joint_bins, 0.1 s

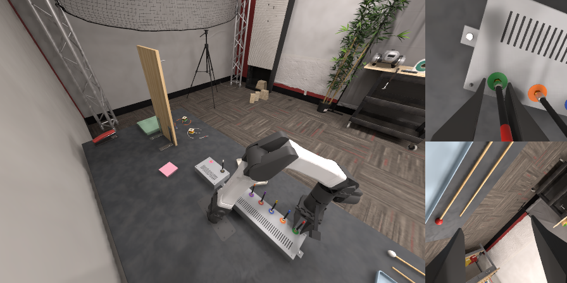R joints -9 -27 125 35 81 30, 363 -299 176, 74 4 -67, 37 81 46, 75. L joints 38 22 95 71 82 52, 266 65 62, -18 -3 -98, -24 97 1, 24. Camera -112 70 656, 44 63 -64, 82 -57 0

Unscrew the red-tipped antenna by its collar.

128 128 128 128 128 128 255 128 128 128 128 128 126 81
